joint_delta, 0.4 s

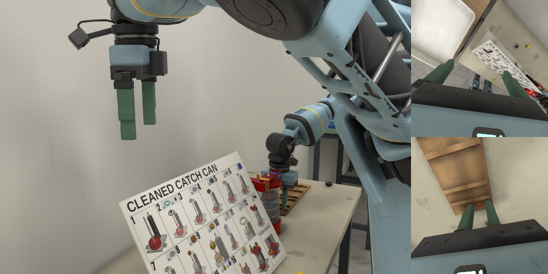R joints 96 57 -118 111 -102 63 148, 381 -305 27, 0 0 -100, -100 2 0, 27. L joints -20 129 43 98 -55 93 -125, 402 356 411, 0 0 -100, 40 -92 0, 110. Torso joints 517. Base. Camera 27 809 515, 48 -85 -21, -87 -49 -2

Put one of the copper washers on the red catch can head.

R487494498490490489501486 L500500500499500500500500
